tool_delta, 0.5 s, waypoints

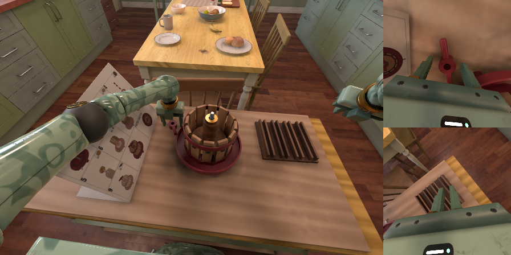R 473 362 350, 29 82 49, 85 1 -52, 14. L -87 563 467, 1 100 0, 100 -1 -8, 67. Base. Head 7 52. Camera 596, 0 78 62, 100 0 0

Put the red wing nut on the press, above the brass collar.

R500500500 L500500506500500500460 B500500500
